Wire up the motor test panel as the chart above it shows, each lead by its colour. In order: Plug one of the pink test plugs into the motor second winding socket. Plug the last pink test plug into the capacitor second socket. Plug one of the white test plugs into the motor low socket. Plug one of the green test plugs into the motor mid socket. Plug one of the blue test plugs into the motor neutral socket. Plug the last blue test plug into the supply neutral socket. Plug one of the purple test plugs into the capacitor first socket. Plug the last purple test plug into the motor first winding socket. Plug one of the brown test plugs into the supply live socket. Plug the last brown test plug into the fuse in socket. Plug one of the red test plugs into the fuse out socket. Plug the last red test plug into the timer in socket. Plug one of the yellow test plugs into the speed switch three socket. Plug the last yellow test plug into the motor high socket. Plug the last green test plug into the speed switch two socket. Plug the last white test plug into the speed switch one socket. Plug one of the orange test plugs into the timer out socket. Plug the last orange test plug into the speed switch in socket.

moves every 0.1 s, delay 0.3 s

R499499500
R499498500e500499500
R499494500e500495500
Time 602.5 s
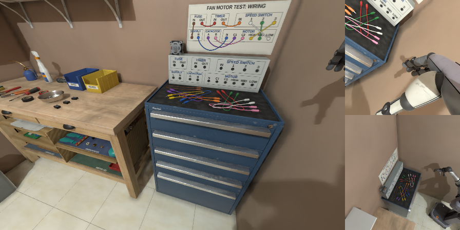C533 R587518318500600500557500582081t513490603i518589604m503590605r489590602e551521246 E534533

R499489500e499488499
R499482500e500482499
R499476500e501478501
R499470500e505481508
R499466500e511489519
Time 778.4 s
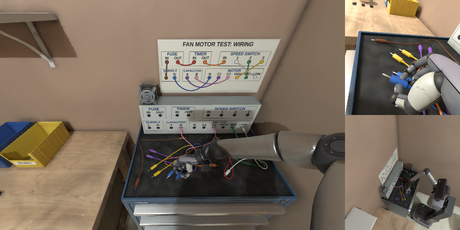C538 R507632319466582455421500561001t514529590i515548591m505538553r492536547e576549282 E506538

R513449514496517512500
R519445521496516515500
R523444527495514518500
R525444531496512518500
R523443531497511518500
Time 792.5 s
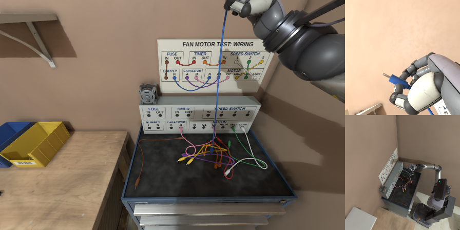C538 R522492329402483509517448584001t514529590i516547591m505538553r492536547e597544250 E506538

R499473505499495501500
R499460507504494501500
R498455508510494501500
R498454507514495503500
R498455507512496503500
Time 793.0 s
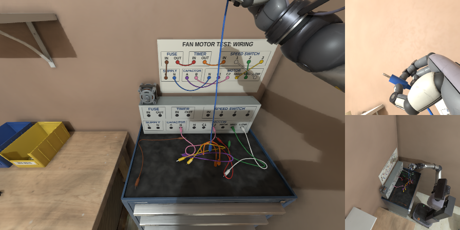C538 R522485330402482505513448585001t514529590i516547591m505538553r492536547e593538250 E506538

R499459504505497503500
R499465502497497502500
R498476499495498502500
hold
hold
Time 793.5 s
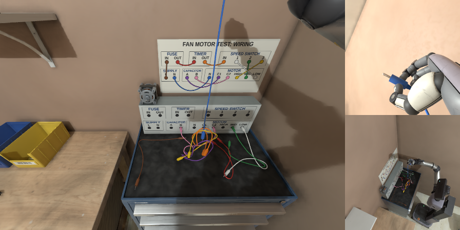C538 R522469332402479497510439578001t514529590i516547591m505538553r492536547e585531256 E506538

hold
hold
hold
hold
hold
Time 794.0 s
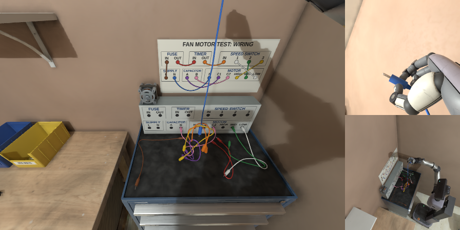C538 R523465332403478496510442581001t514529590i516547591m505538553r492536547e581528256 E506538

R498499499
hold
hold
hold
hold
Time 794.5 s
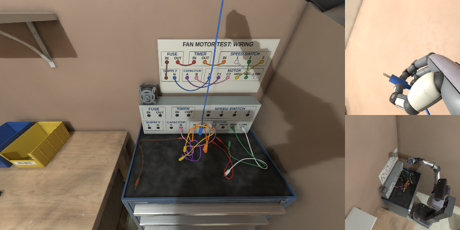C538 R522465332403478496510442581001t514529590i516547591m505538553r492536547e581528256 E506538

hold
hold
hold
hold
hold
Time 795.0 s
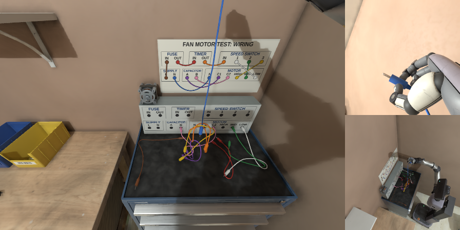C538 R522464332403478496510442581001t514529590i516547591m505538553r492536547e581528256 E506538

hold
hold
hold
hold
R495500498
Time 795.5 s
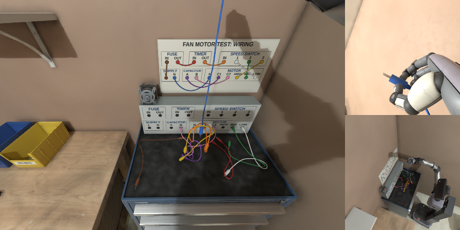C538 R522464332403478496510442581001t514529590i516547591m505538553r492536547e581528256 E506538

R492500497500501500500
R486500494
R481499493501501500500
R474500491501501499500
R469500490
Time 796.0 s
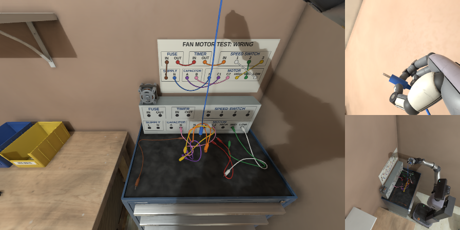C538 R521465332403478497511442581001t514529590i516547591m505538553r492536547e581528256 E506538

R465500490
R463500490
R462499491500499500500
R461499491
R462500493499498500500
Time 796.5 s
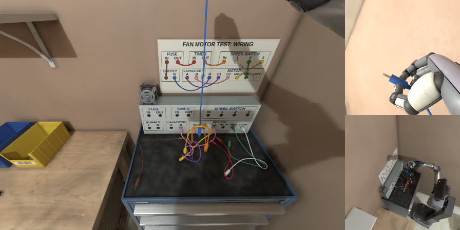C538 R509465328402478498511441580001t514529590i516547591m505538553r492536547e580528257 E506538

R463500494498498500500
R467500495497499500500
R472500496497499501500
R478500497
R485500498
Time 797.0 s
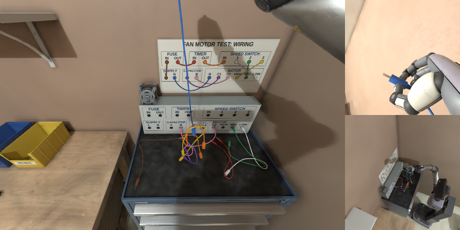C538 R495465326403478496510443581001t514529590i516547591m505538553r492536547e577528262 E506538

R491500499
hold
R498499499500500500500
hold
hold
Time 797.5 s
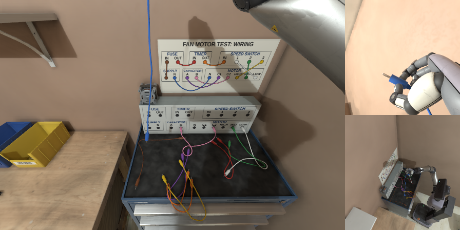C538 R488465325403477496510444583001t514529590i516547591m505538553r492536547e574531269 E506538

hold
R498500499
hold
hold
hold
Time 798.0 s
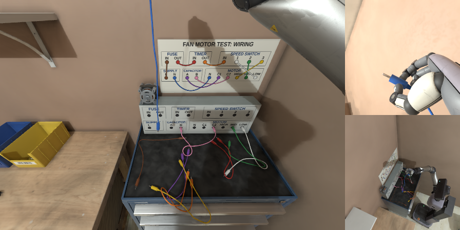C538 R488465325403477496510445583001t514529590i516547591m505538553r492536547e574531269 E506538

hold
hold
hold
hold
hold
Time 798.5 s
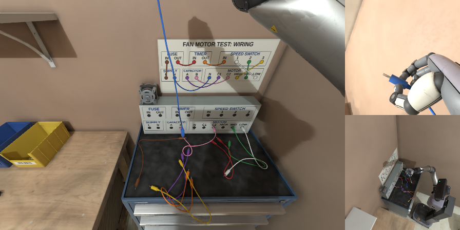C538 R488465325403477496510445583001t514529590i516547591m505538553r492536547e574531269 E506538

hold
hold
hold
hold
hold
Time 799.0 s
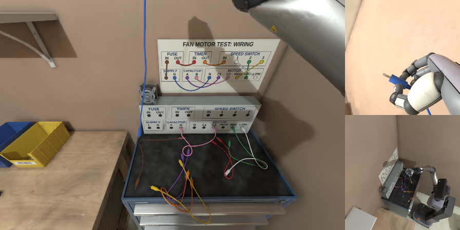C538 R488465325403477496510445583001t514529590i516547591m505538553r492536547e574531269 E506538

hold
hold
hold
hold
hold
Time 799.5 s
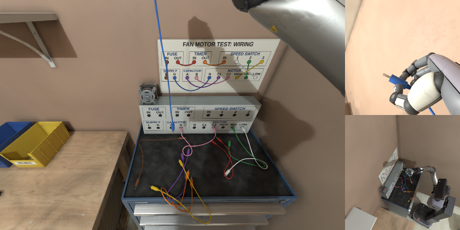C538 R488465325403477496510445583001t514529590i516547591m505538553r492536547e574531269 E506538

hold
hold
hold
hold
hold
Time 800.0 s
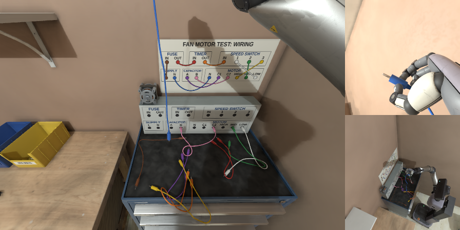C538 R488465325403477496510445583001t514529590i516547591m505538553r492536547e574531269 E506538

hold
hold
hold
hold
hold
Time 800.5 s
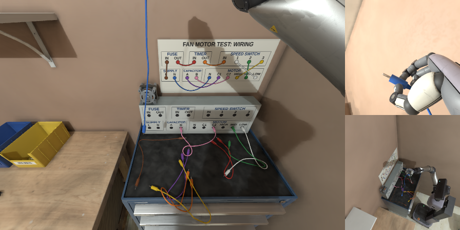C538 R488465325403477496510445583001t514529590i516547591m505538553r492536547e574531269 E506538

hold
hold
hold
hold
hold
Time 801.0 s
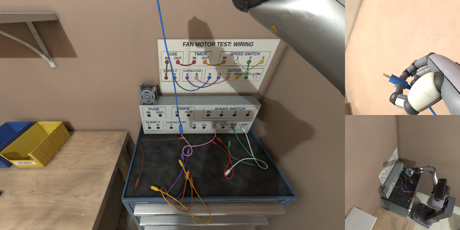C538 R488465325403477496510445583001t514529590i516547591m505538553r492536547e574531269 E506538

hold
hold
hold
hold
hold
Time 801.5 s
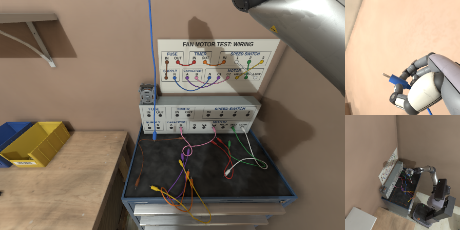C538 R488465325403477496510445583001t514529590i516547591m505538553r492536547e574531269 E506538

hold
hold
hold
hold
hold
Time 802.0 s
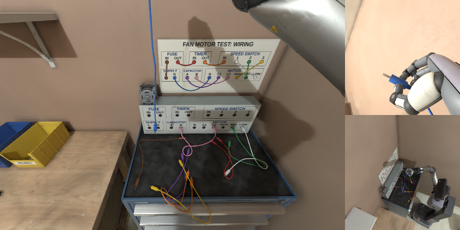C538 R488465325403477496510445583001t514529590i516548591m505538553r492536547e574531269 E506538

hold
hold
hold
hold
hold
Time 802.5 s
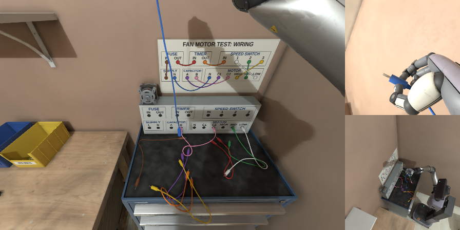C538 R488465325403477496510445583001t514529590i516548591m505538553r492536547e574531269 E506538

hold
hold
hold
hold
hold
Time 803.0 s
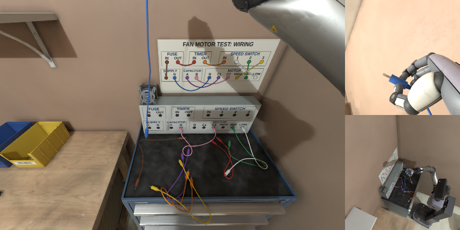C538 R488465325403477496510445583001t514529590i516548591m505538553r492536547e574531269 E506538

hold
hold
hold
hold
hold
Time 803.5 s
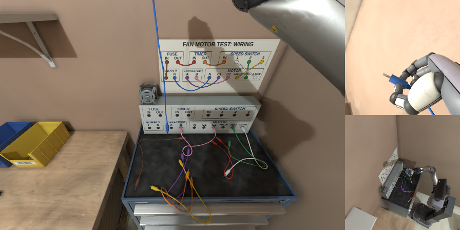C538 R488465325403477496510445583001t514529590i516548591m505538553r492536547e574531269 E506538

hold
hold
hold
hold
hold
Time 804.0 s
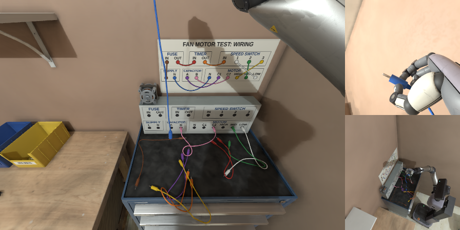C538 R488465325403477496510445583001t514529590i516548591m505538553r492536547e574531269 E506538

hold
hold
hold
hold
hold
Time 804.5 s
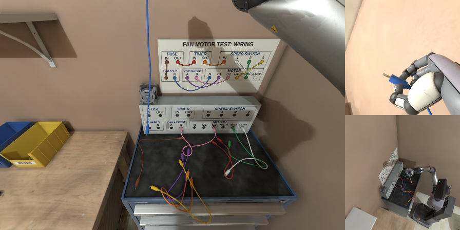C538 R488465325403477496510445583001t514529590i516548591m505538553r492536547e574531269 E506538

hold
hold
hold
hold
hold
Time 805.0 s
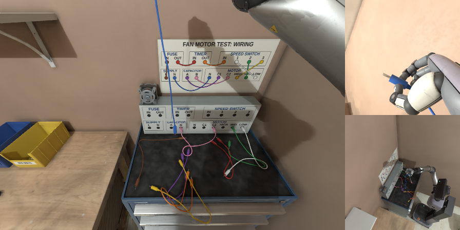C538 R488465325403477496510445583001t514529590i516548591m505538553r492536547e574531269 E506538

hold
hold
hold
hold
hold
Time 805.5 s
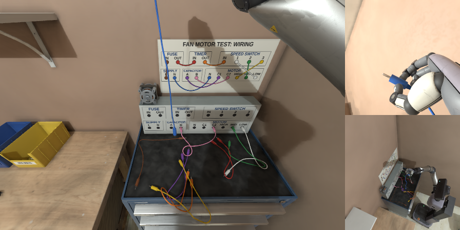C538 R488465325403477496510445583001t514529590i516548591m505538553r492536547e574531269 E506538

Rt500512494i503487492
hold
hold
hold
hold
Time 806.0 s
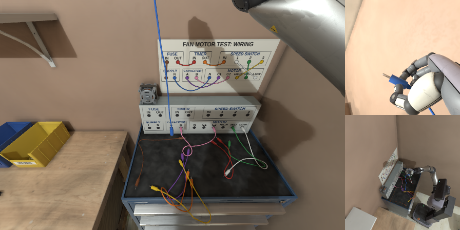C538 R488465325403477496510445583001t514529590i516547591m505538553r492536547e574531269 E506538

hold
hold
hold
hold
hold
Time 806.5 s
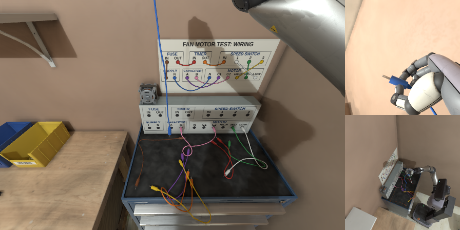C538 R488465325403477496510445583001t513529590i516547591m505538553r492536547e574531269 E506538

hold
hold
hold
hold
hold
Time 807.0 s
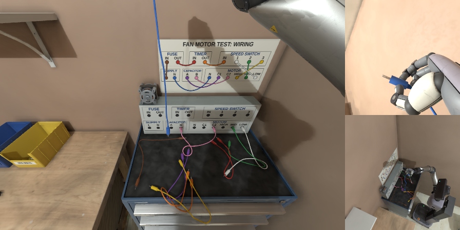C538 R488465325403477496510445583001t513529590i516547591m505538553r492536547e574531269 E506538

hold
hold
Rt503512494
hold
hold
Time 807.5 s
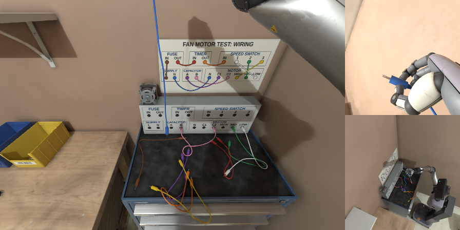C538 R488465325403477496510445583001t513529590i516547591m505538553r492536547e574531269 E506538

hold
hold
hold
hold
hold
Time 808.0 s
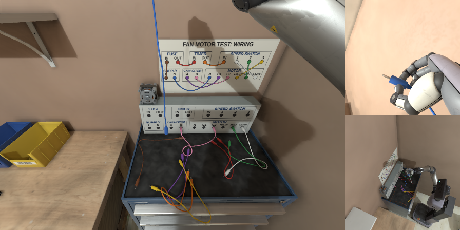C538 R488465325403477496510445583001t513529590i516547591m505538553r492536547e574531269 E506538

hold
hold
hold
hold
hold
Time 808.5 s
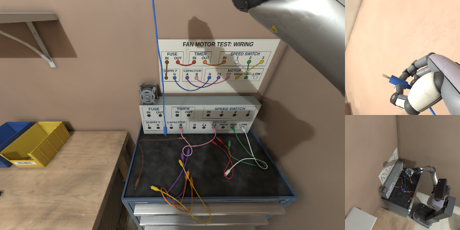C538 R488465325403477496510445583001t513529590i516547591m505538553r492536547e574531269 E506538

hold
hold
R499499499
R502499500 B500502501
R506499500500501500500 B500504503
R510500500 B499507506
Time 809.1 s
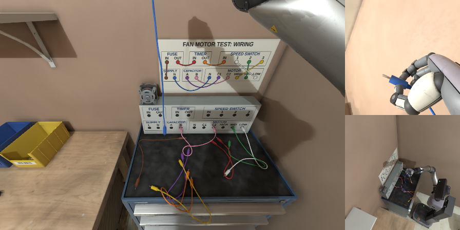C538 R488465325403477496510445583001t513529590i516547591m505538553r492536547e574531269 E506538

R513500499500502500500 B499509508
R519500499500502500500 B499511509
R523499498500503500500e512492476 B499513511
R528499499500503500500e512492474 B499514512
R529499498500504499500 B499515513
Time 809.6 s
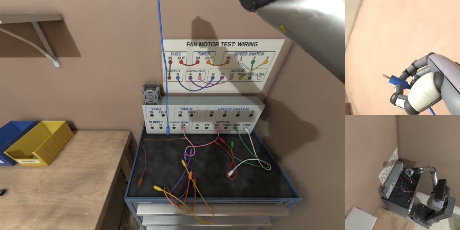C538 R492465325403477497511445583001t513529590i516547591m505538553r492536547e576531266 E506538

R529500498500504499500 B499516513
R530500498 B498516513
R528499498500503500500 B498514512
R527499497500503500500 B499513511
R525499497500503500500 B499512509
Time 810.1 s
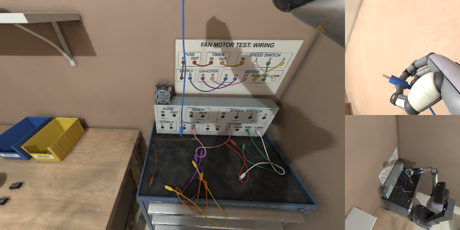C538 R503465325403477502515445582001t513529590i516547591m505538553r492536547e581528257 E506538

R520500499 B499510508
R514500499 B500507506
R509500498500501500500 B500504504
R506500499500501500500
hold
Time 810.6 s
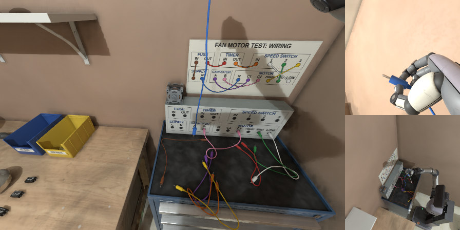C538 R515465324403477506518445581001t513529590i516547591m505538553r492536547e585528250 E506538

Rt503513494i502488493
hold
hold
hold
hold
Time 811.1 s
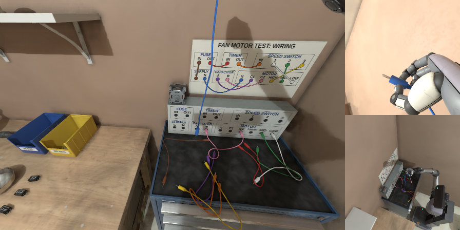C538 R518465324403477507519445581001t514529590i516547591m505538553r492536547e586528248 E506538

hold
hold
hold
hold
hold
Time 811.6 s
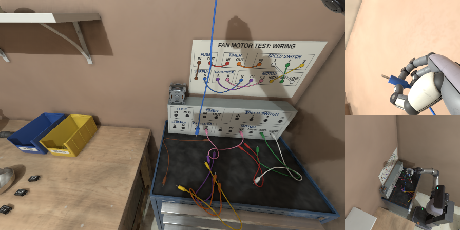C538 R518465324403477507519445581001t514529590i517547591m505538553r492536547e586528248 E506538

R509504498500504500500
R521508495500509501500
R536513492501515502500
R546518490501519503500t504513493
R553522490500521503500
R558525489499523502500
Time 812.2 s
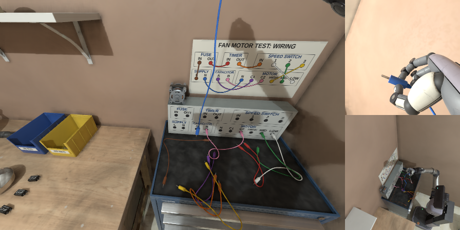C538 R524467323404476515526445579001t514529590i517547591m505538553r492536547e591533246 E506538

R560525488498524502500
R561526486497524502500
R561526486496523503500
R561528487495523503500
R560528488493522504500
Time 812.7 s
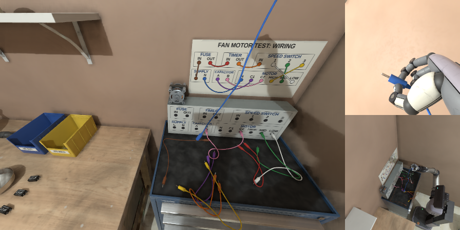C538 R546476320413473542550447568002t515528590i517547591m505538553r492536547e602549242 E506538

R559528488491522504500
R557526488489522503500
R554524488488521503500
R551522488487521502500
R548520489486520502500
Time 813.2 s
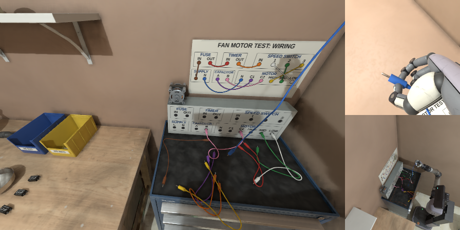C538 R575489314436474573575457551002t515528590i517547591m505538553r492536547e609567229 E506538

R545518489485519502500
R542518490484519503500
R540518491483518503500
R538518491483519503500
R534520492484519503500
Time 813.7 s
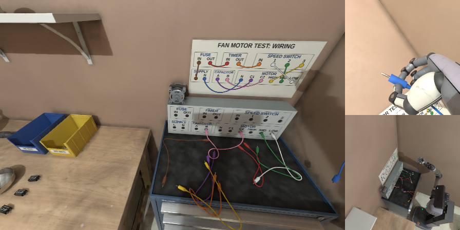C538 R597498310461489591589469534002t515528590i517547591m505538553r492536547e609574225 E506538

R530523493486520503500
R522531495489521504500
R514540497492522505500
R507550498494518508500e500518490
R502554499496514511500
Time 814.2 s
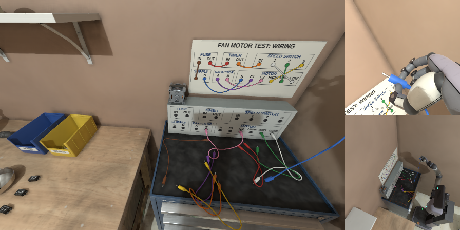C538 R611507307485507599596478517002t515528590i517547591m505538553r492536547e609574225 E506538

R500550500497509512500
R498540500499505510500
R498525501499502507500
hold
hold
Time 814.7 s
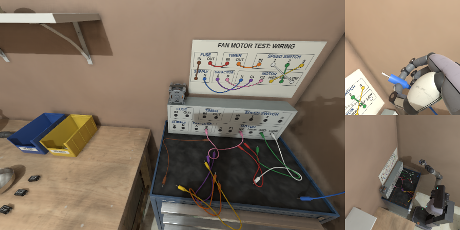C538 R615527306505514599600492496002t515528590i517547591m505538553r492536547e609581221 E506538

hold
hold
hold
hold
R499499501
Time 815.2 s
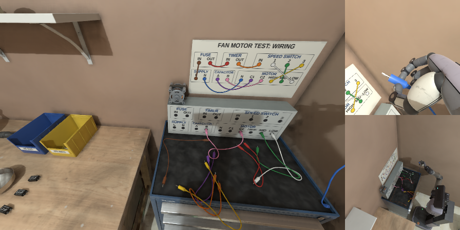C538 R615532306505515599600496495002t515528590i517547591m505538553r492536547e608584220 E506538

hold
R499499502
R499499501
R499499501
hold
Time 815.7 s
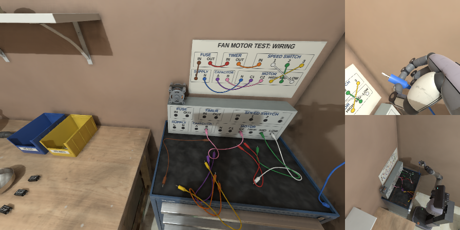C538 R615532306505515599600496495002t515528590i517547591m505538553r492536547e608584220 E506538

hold
hold
R485500503499500504500
R470501505498501509500
R453502508496501514500
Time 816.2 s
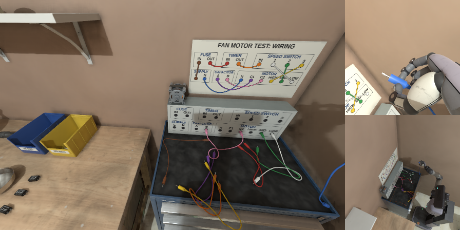C538 R615532307505515599600496495002t515528590i517547591m505538553r492536547e608584220 E506538

R443503510494501517500
R436506512493500517500
R435509513492500516500
R436516515491499513500
R440524517489498511500
